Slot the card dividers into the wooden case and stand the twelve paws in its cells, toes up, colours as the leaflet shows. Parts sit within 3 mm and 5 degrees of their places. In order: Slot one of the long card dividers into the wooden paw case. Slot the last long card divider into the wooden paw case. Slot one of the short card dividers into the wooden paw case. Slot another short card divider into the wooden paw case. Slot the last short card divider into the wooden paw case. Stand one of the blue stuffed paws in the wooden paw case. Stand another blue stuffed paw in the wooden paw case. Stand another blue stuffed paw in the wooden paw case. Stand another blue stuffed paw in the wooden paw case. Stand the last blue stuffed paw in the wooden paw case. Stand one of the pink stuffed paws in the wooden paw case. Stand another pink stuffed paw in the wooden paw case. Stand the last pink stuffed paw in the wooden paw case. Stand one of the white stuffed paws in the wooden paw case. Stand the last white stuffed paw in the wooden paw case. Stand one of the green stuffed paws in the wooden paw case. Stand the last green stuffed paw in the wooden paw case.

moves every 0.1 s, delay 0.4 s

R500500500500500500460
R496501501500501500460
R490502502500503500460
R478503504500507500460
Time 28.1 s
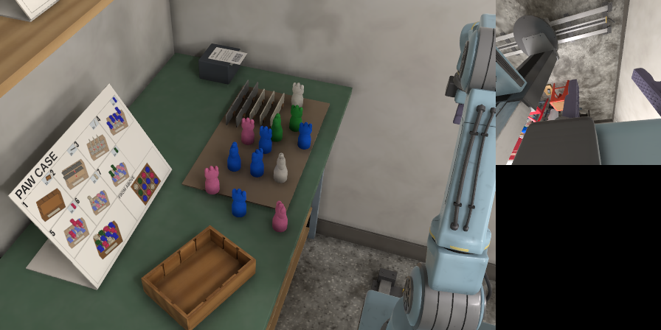C542 R620691497500600500534500594072e592608427

R466505507500512500461
R455507509500516500500
R451508510500517500500
R449509509500517500500
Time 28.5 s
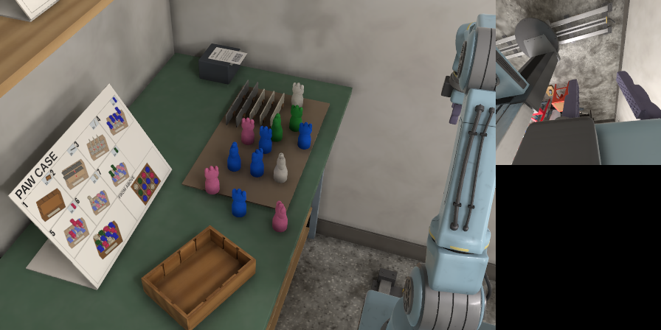C542 R617692497500600500538500593045e592608427

R447510509500518500500
R448511508500518500500
R448511507500517500500
R447511506500517500500
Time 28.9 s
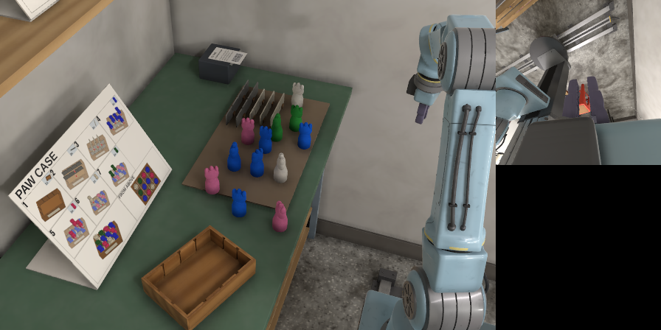C542 R597695502500600500558500581013e585608429

R447512505500517500500
R448513504501516500500
R448513503501516501500
R447514502500516501500
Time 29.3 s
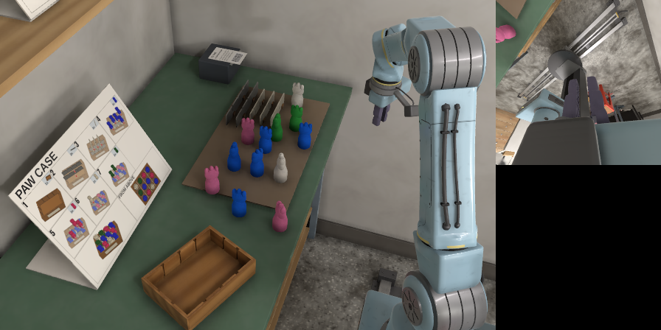C542 R574700505500600500578500563013e575611432

R448515502500516500500
R448515501500515500500
R447515500500515500500
R449516499500515500500
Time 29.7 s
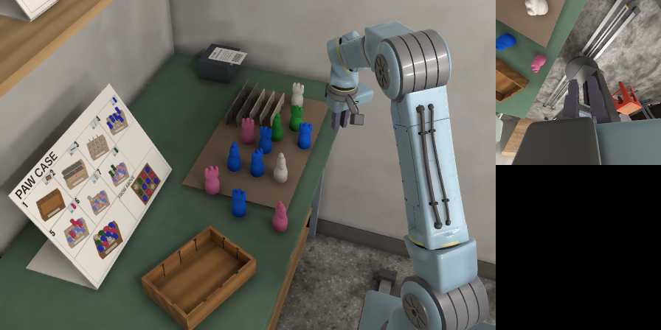C542 R551705508500600500591500542013e563615436

R449516499500515500500
R448517498500514501500
R449517497500513501500
R450518497500514500500
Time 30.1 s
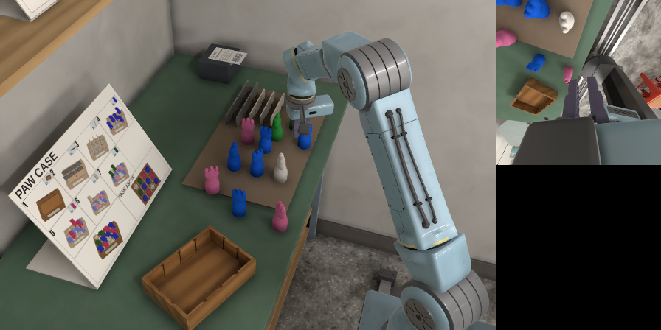C542 R529712508500600500598500520013e550621439

R448518496500514500500
R449518495500513500500
R451518495501513500500
R452518496501513501500
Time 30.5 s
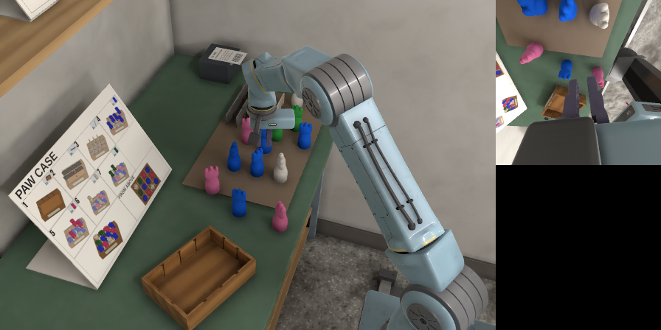C542 R509718508500600500600500501013e536630441

R454517496500512501500
R466512497500509500500
R478508498500506500500
R489504499500503501500
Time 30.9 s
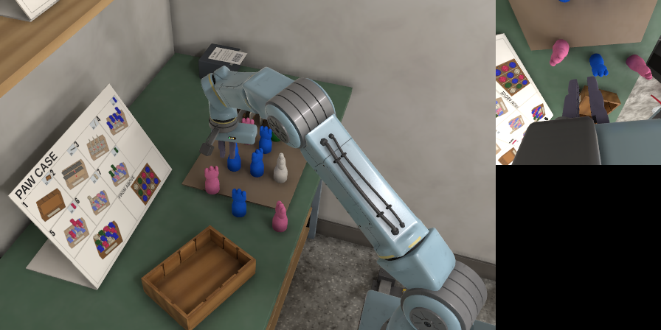C542 R484727506501600500597499477013e522642441

R496501500
hold
hold
hold
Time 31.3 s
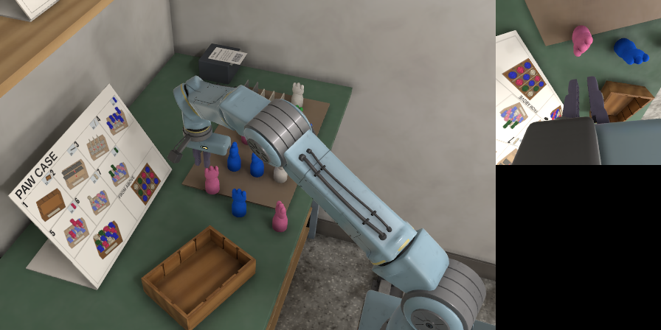C542 R471732506501600500594499465013e513653441

B500497500
B500490500
B500481500
B500471500
B500461500
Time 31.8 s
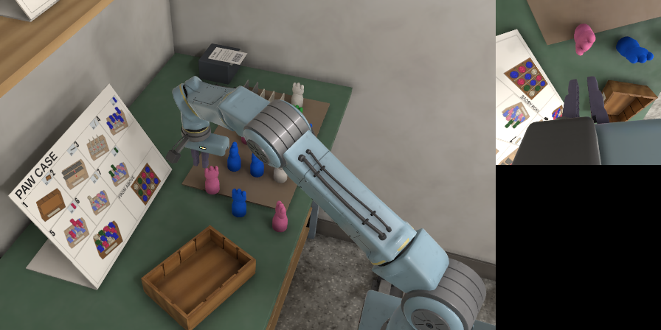C542 R470732506500600500594500465013e513654441

B500453499
B500448499
B500443500
B500437500
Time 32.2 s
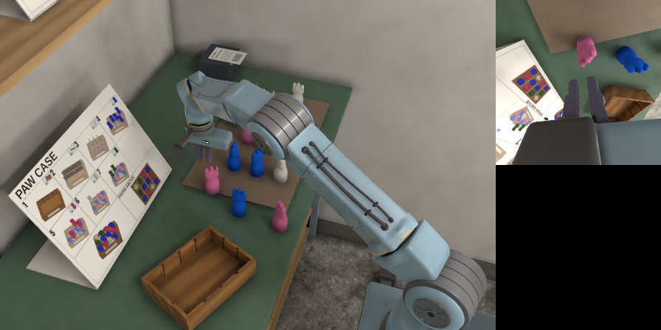C542 R472732511500600500594500465013e515654448

B500435500
B500434499
B500435499
B500436500
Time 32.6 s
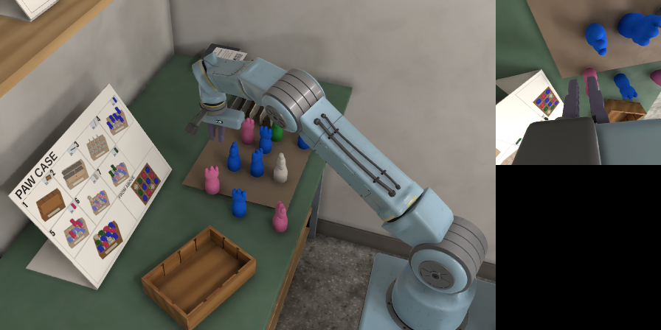C542 R480732534500600500594500465013e523654469

B501440500
B501444500
B500450500
B500456500
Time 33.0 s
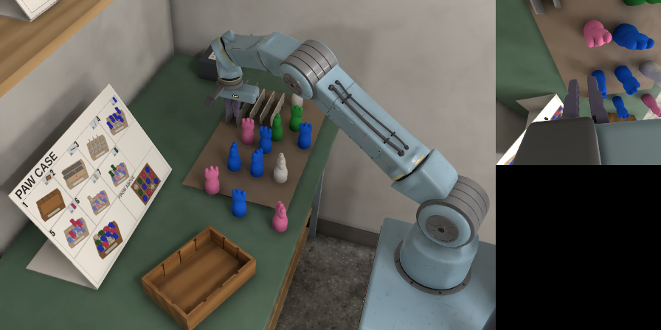C542 R490732561500600500594500465013e533654497

B500465499
B500474499
B500484500
hold
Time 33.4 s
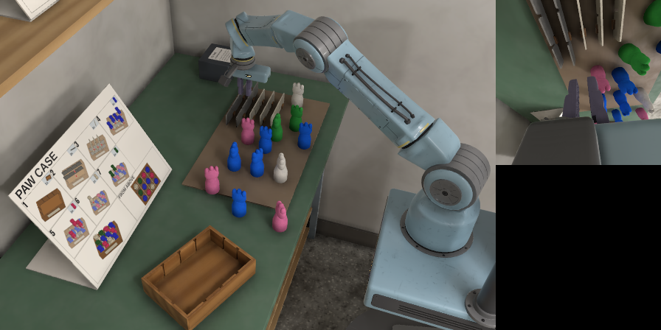C542 R499732585500600500594500465013e541654520

hold
hold
hold
hold
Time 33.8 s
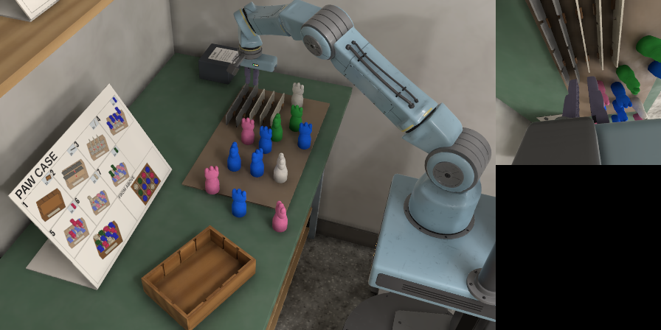C542 R503732596500600500594500465013e545654531

hold
R499505503
R498512507
R496523513
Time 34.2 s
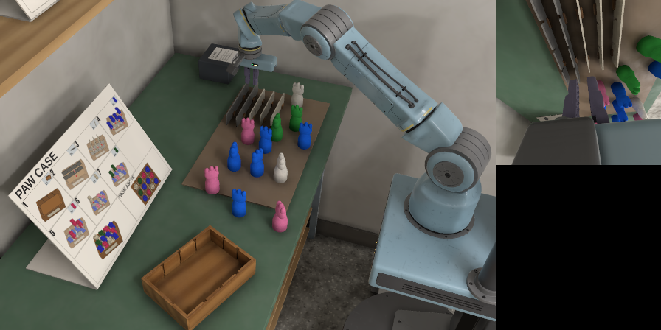C542 R503732596500600500594500465013e545654531

R494530517
R495534515
R497534509500499500500
R499530504
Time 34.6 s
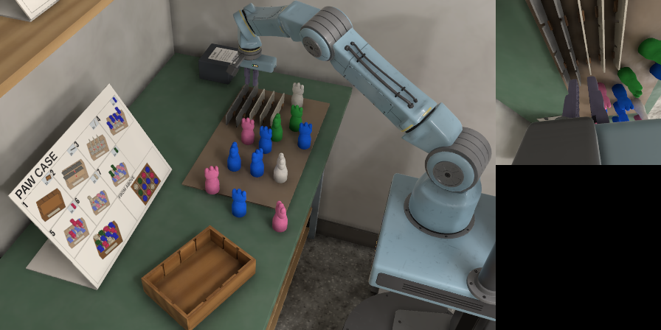C542 R503735598500600500594500465013e545656533

R501525501500500500500
R502516500
R502507499
R502502499
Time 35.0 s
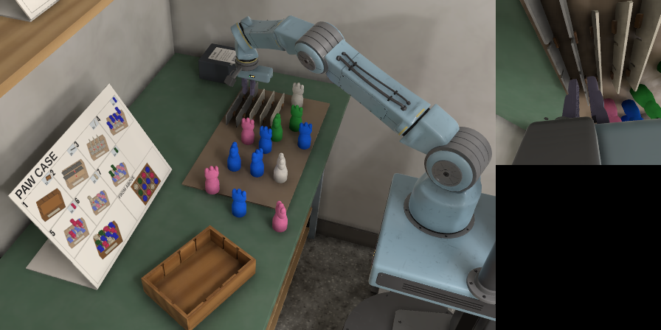C542 R501749604500600499594500466013e543670539

hold
hold
R500500500500500500487
hold
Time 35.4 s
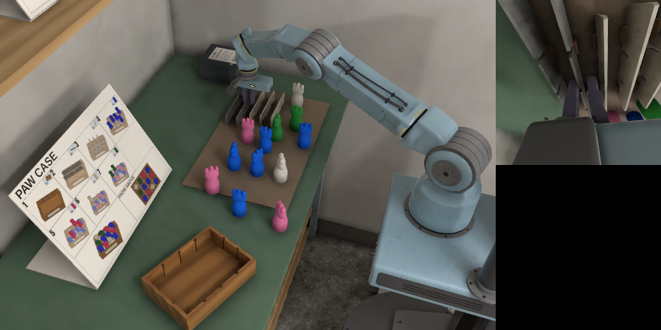C542 R501756604500600499594500465013e542674541

hold
hold
hold
hold
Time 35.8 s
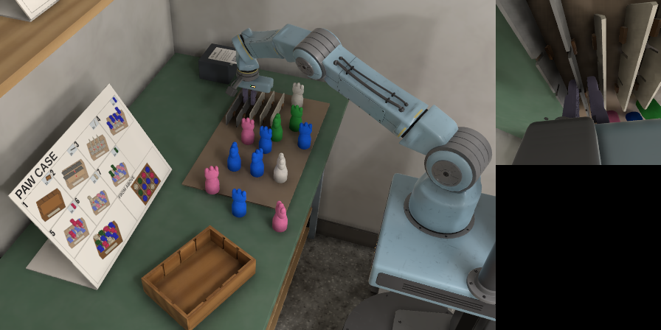C542 R502756604500600499594500465013e542673540

hold
hold
R500494500
R500486500
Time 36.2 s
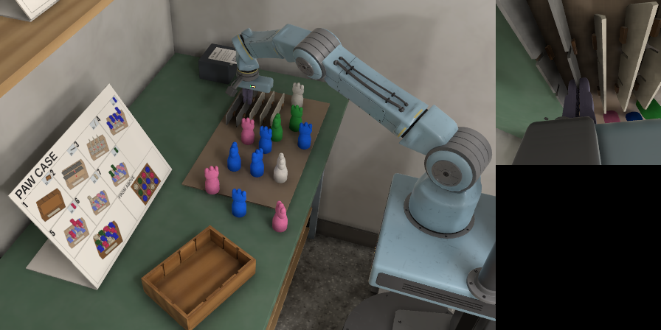C542 R502756604500600500594500465002e542673540

R500472499
R499461496
R498454487500501500500
R496456477500502500500
R493464465500503500500
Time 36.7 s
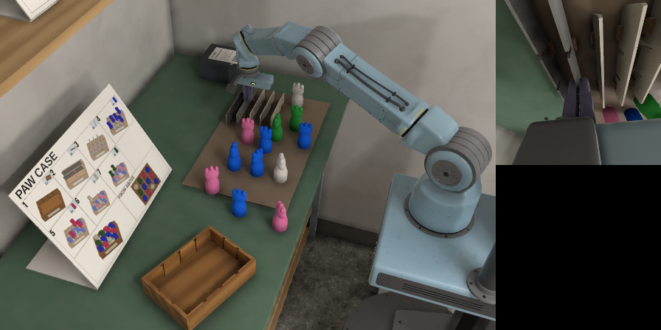C542 R502752604500600499594500466002e543672540

R492476456500503500500
R491488451500503499500
R490495448500504499500
R489499447499504500500
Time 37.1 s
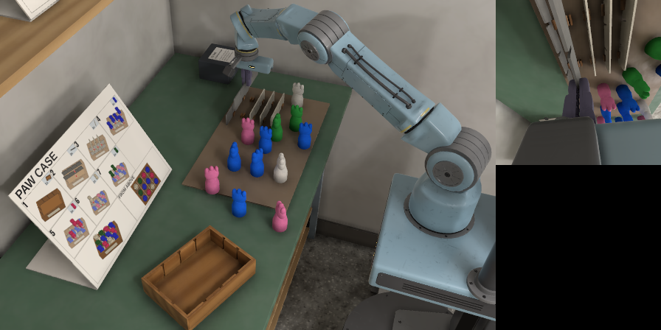C542 R500733596500600500593500464002e544658534

R490500447499504500500
R491500447500504500500
R490500446500504500500
R490499447500504500500
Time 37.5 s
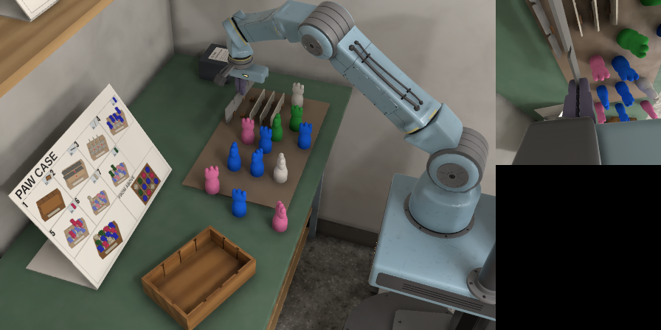C542 R495729574500600500591500458002e542645518

R490500448500504500500
R490500447500504500500
R490500447499503499500
R490500447499503499500
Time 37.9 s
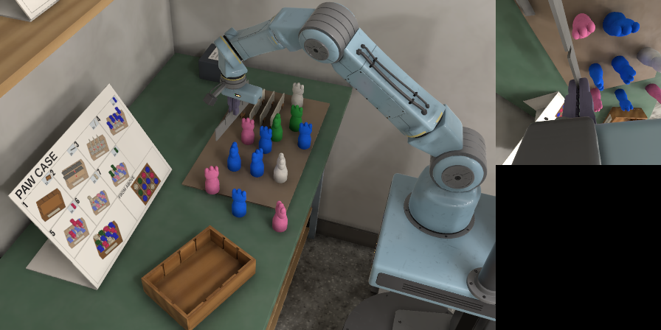C542 R491729551500600500588500453002e540638502

R490500447500504500500
R491500448500504500500
R490500447500504500500
R490500447500504500500
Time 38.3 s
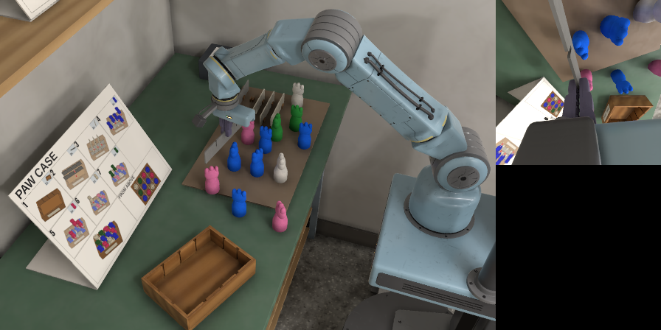C542 R486728528500600500585500448002e540634487

R490500446500504500500
R490500447500503500500
R490500448500503500500
R490500447499504500500
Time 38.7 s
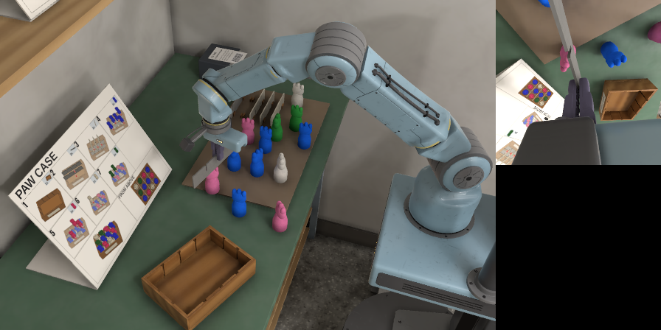C542 R481729505500600500582500443002e540633473

R491500447500504500500
R490500447500504501500
R490500446500504501500
R491502448500504500500
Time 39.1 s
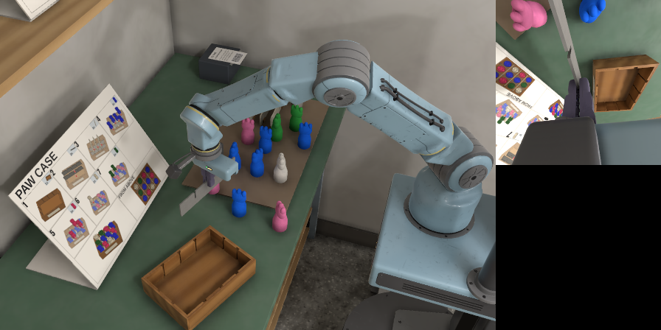C542 R476728482500600500579500438002e541634459

R491506451500503500500
R492517460499502500500
R495526472499502500500
R497525487
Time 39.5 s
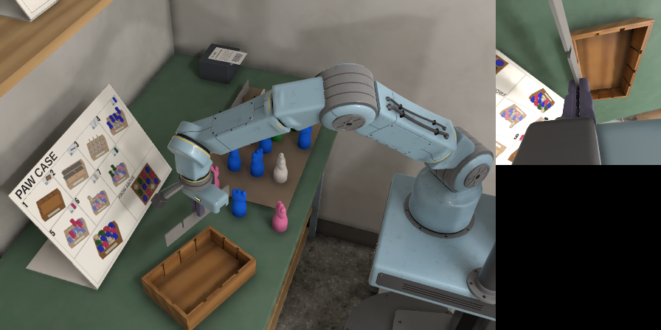C542 R471729459500600500575500433002e542638446

R499517495
R500509499
hold
hold
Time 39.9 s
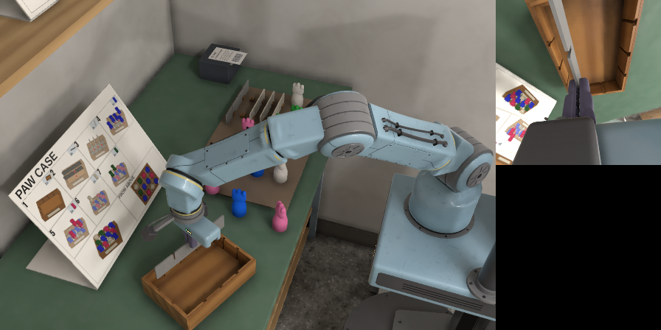C542 R468737444500600500572499431002e540645437

hold
R500501501
R500503501
R500505500501500500500
R500506500
R500506500
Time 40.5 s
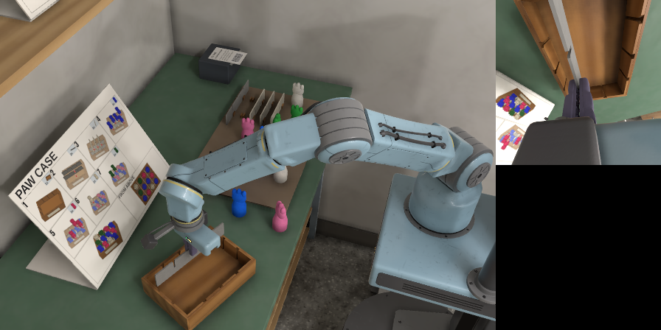C542 R468740443500600500572500431002e539648436

R500506501
R500506501500500501500
R500505500
R501505500
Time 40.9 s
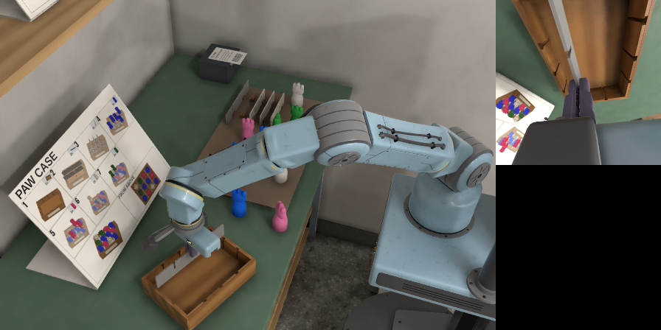C542 R468742443500600500572500431002e538649435

R501506500
R500506500
R499505500
R500505500
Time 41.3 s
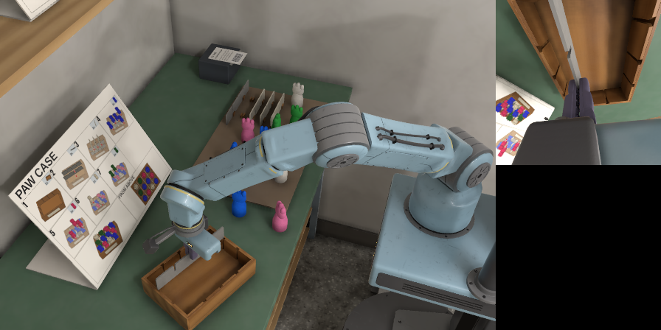C542 R468744444499600501572501431002e538650435

R500506500
R500506500
R500506500
R500505500
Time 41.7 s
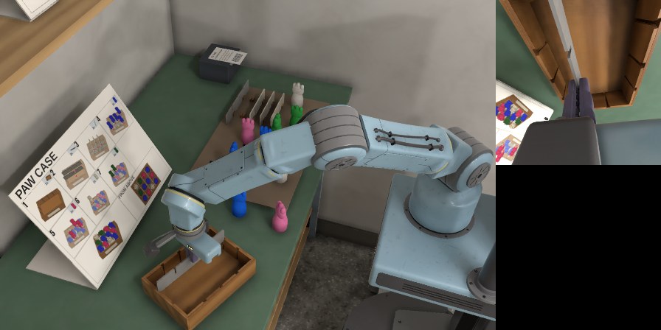C542 R468747444499600500572501431002e537651435

R500506500
R500506500
R500505500
R500505500
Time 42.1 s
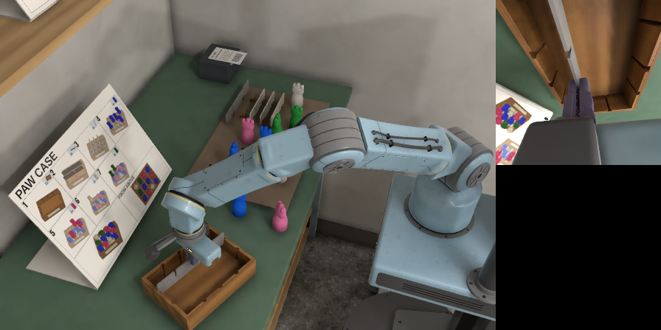C542 R468749444499600501572501431002e536653435

R500506500
R500506500
R500506500
R500506500
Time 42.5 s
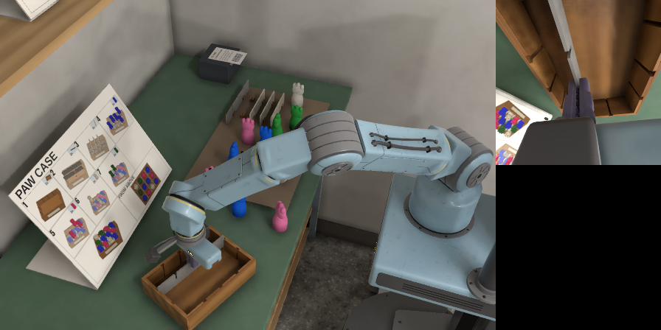C542 R468752444499600501572501431002e535654434

R500505500
hold
hold
R500502500500500500510
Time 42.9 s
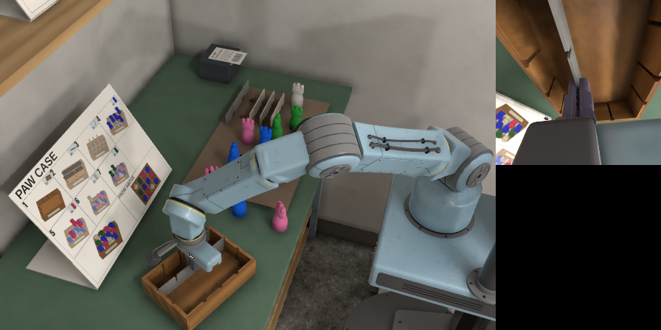C542 R468754444499600501572501431002e535655434

R500502500500500500507
hold
hold
hold
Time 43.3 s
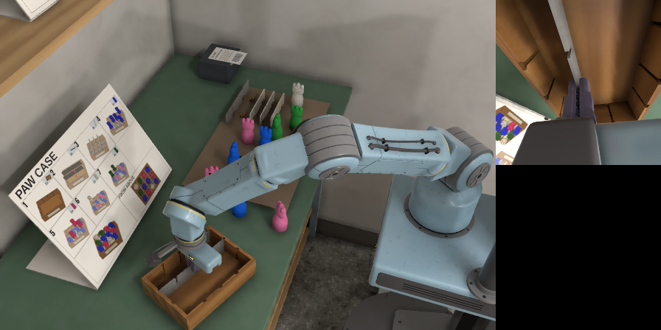C542 R468755444499600501572501431002e534656434

R499499501
R498496502
R499491501
R500483501
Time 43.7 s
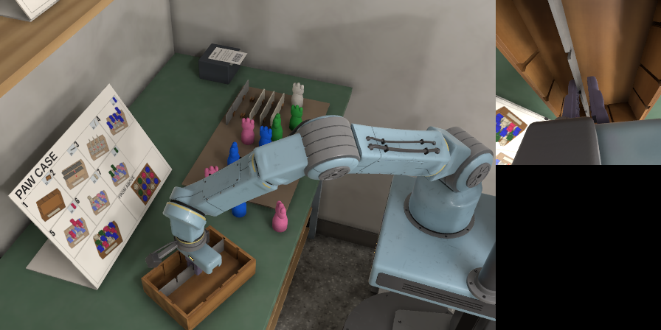C542 R468756444499600501572501431013e534656434

R501470505
R502461513500499499500
R503462527500498500500
R505472541500497500500
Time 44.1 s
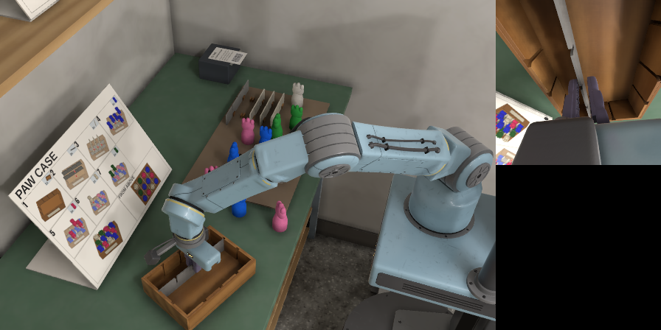C542 R468753444499600500572501431013e534655435

R506485550500496500500
R507494554500496499500
R507499554500496499500
R507500556500496500500
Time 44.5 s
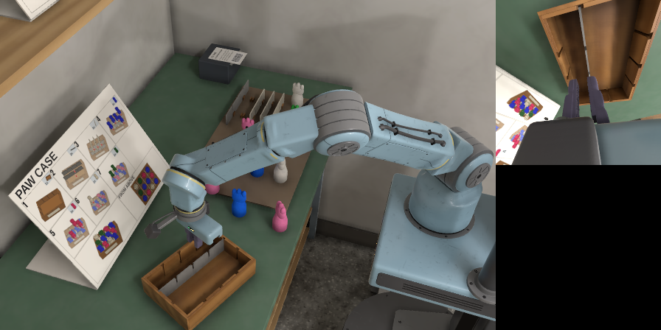C542 R469738453499600500574501432013e538646439

R507500555500497500500
R507500554500497500500
R507500555500496500500
R508500555500496500500
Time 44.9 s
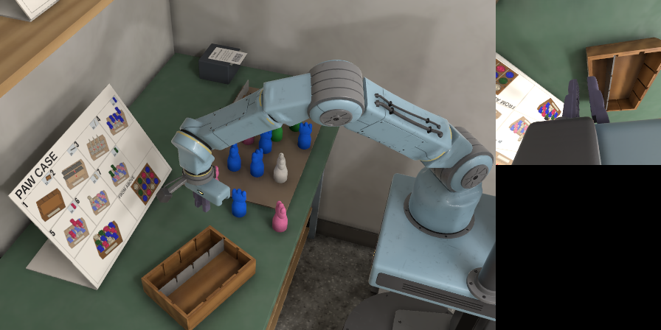C542 R472735476500600500578500437013e538640452

R508500556500496500500
R507500555500496499500
R507500554501496499500
R507500556501496500500
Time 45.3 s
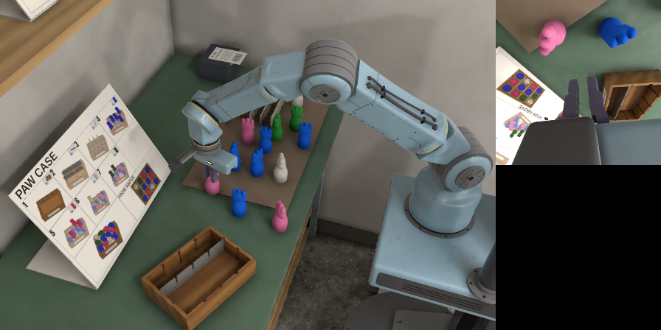C542 R476735500499600500581500442013e536638466

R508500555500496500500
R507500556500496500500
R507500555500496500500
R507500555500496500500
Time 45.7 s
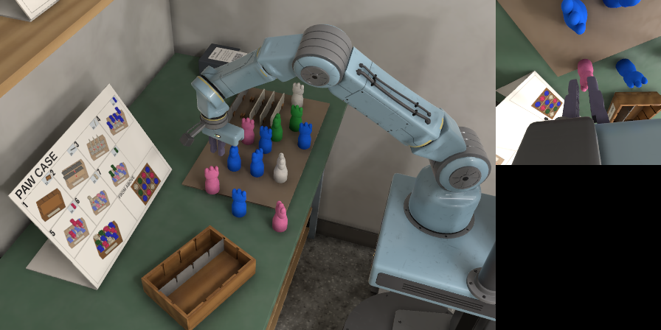C542 R480735524500600500585500447013e535639482

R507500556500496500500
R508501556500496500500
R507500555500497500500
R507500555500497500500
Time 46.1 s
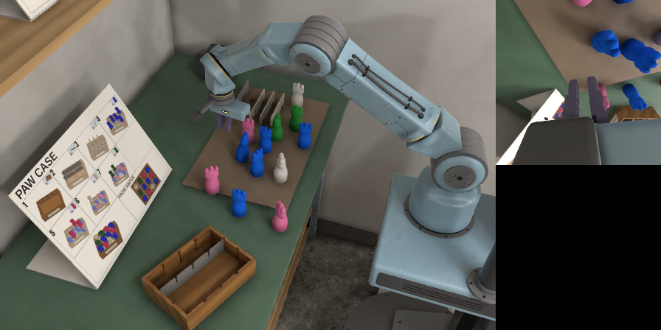C542 R484735548500600500588500452013e535642497

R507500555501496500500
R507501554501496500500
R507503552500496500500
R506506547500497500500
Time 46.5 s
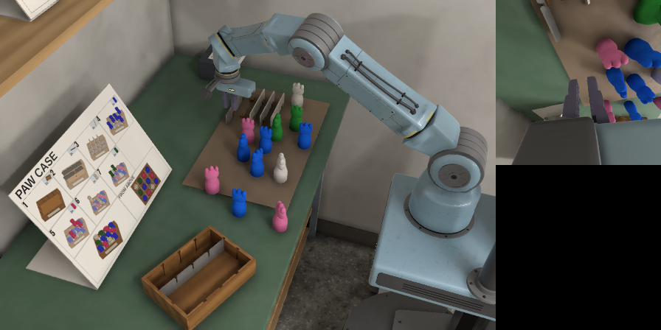C542 R488735573501600499590499457013e537650514

R505515538500497501500
R504527529
R502528517501499500500
R500520507
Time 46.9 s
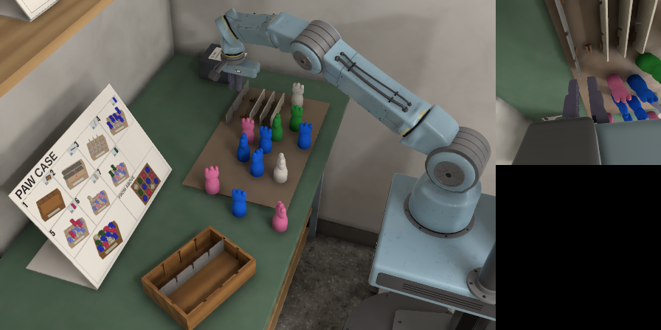C542 R491736596501600499593499463013e540663532

R499510501
hold
hold
hold
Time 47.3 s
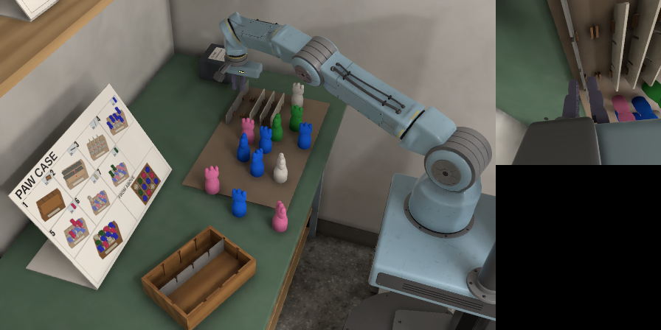C542 R493745606501600500594499465013e542680543

hold
R500506500499500500500
R501512500
R501519500499500501500
R501519499
